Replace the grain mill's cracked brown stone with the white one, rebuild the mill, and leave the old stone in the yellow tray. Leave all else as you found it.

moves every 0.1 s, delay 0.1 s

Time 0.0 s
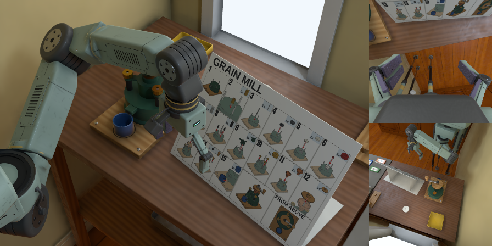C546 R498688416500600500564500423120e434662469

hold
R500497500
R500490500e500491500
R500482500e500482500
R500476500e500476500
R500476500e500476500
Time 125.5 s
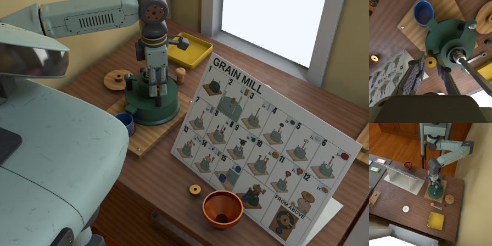C546 R481707488500600500473500596026e395654464

R500498502500435500500e501502501
R500497503500436500500e500500500
R500497503500435500500e500501501
R500497503501434500500e500496498
R500497503501435500500e500497498
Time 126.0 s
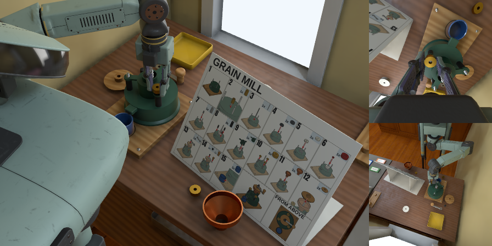C546 R482707488500600499401500517026e395654464

R499497503501436500500e500500500
R499497503501436501500e500497499
R499496503501435501500e501500501
R499496503501434501500e501495498
R499497502500439501500e502486494
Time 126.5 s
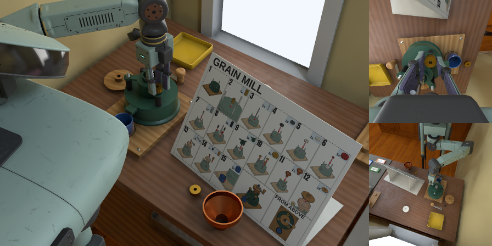C546 R482706488501600499441500419026e395654464

R499499502500459501500
R499499502501484501500
hold
hold
R499495502
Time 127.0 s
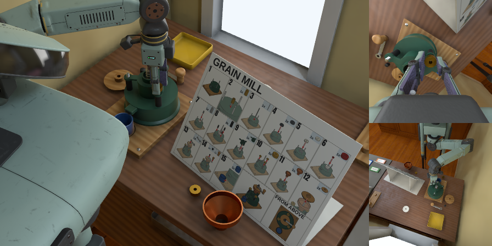C546 R482706489500600499484499401026e395650462

R499490501
R499483500501503500500
R499481497500509500500
R501488492500520500500
R501499486500533500500
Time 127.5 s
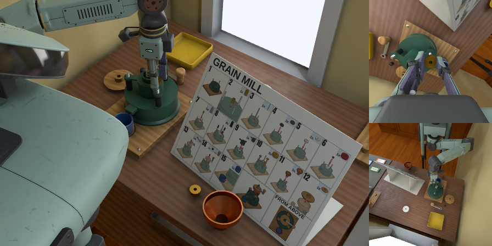C546 R481699488500600500476500403026e395648461

R502509481500545500500e496523510
R502514478500553500500e497531513
R502517477500557500500
R501517476500557501500
R502516476499556500500e499513504
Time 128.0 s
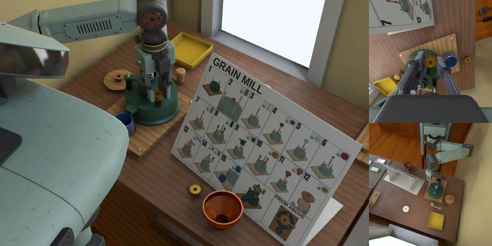C546 R482705478500600500411501455026e394659465

R502516477499556500500e499510503
R502517477500556500500e500513504
R502517477500556500500e500509503
R502517476500557500500e501512504
R502516477500557500500
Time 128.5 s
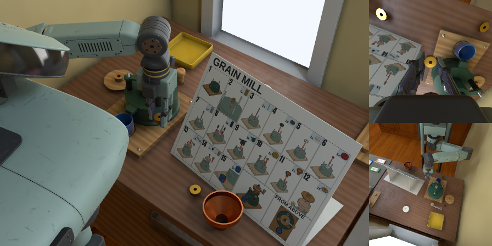C546 R483714466500600500413500550026e394666468

R502520477499557500500e504526509
R501525479499552500500e501511503
R501534483500541500500e499511502
R501540488500529500500
R501537494499516500500
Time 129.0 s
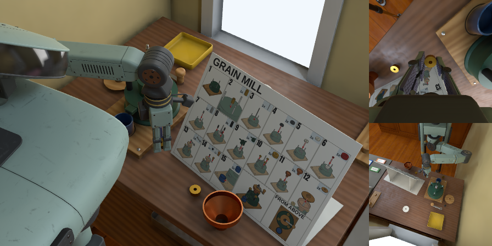C546 R484727455500600500482500598026e395674470

R500528498
R499517499
R500511499
R501506500
R500502500501500500512
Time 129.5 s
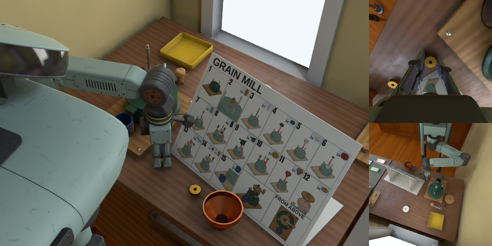C546 R484739454500600499492501600026e395681471

hold
hold
hold
hold
hold
R500494500
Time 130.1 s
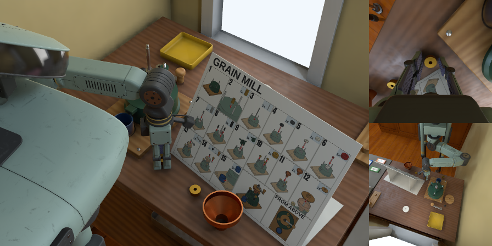C546 R484739454500600500492500600038e395681471

R500486501500501500520
R500473501
R500463503499503500500
R498454508500509502500
R496450515500517505500e506461495
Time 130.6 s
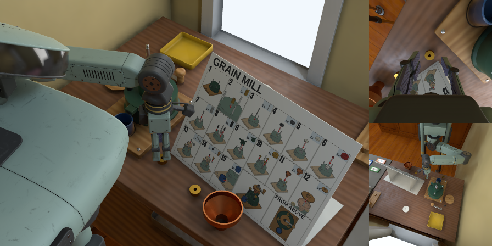C546 R484727455500600500495500600054e395676471

R495453525501528509500e508451493
R493461533502538511500e511459494
R492472538504543511500e510474496
R491480541506545511500e505478494
R492485541508545510500e500487495
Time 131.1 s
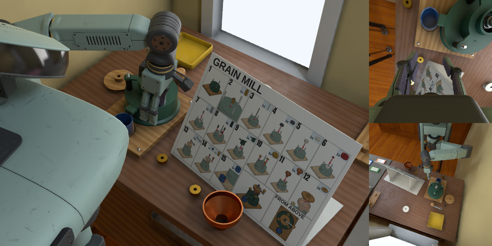C546 R481707470486599509551500586058e399658468

R492486541510545509500
R492486541512546507500
R492487541512545506500e478499485
R494491538512540504500e474500482
R495496534511534502500e474510485
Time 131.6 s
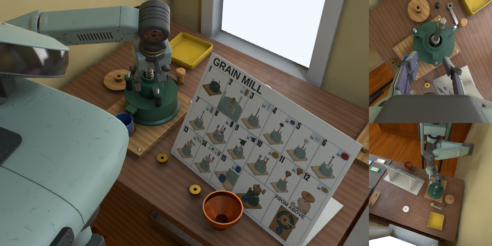C546 R477700491491593536597500524058e394657465

R497509528507523500500e479520493
R498519523504513500500
R500521515
R501515508501501500476
R500508504
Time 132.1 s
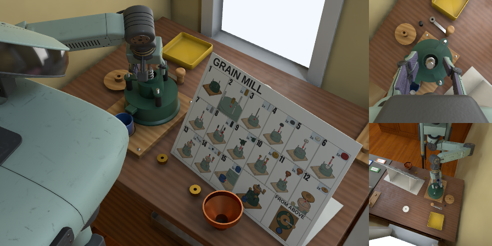C546 R476705502502589545600500495058e386663461

R500503501
hold
hold
hold
hold
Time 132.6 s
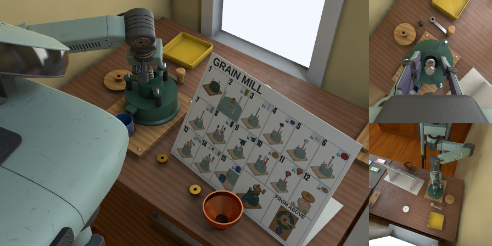C546 R476707503502589545600500495044e386664461

hold
hold
hold
R500495500
R500490500
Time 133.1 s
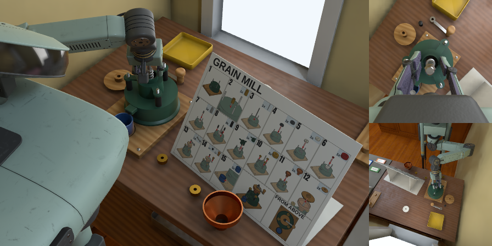C546 R476707503502589545600500495043e386664461

R500482500
R500475500
R500464500
R500454500
R500448500
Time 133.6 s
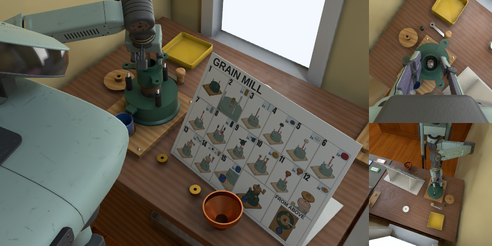C546 R476694503502589545600500495043e387659460

R500448500
R500447500
R500448500
R497455500
R491465501501499500500
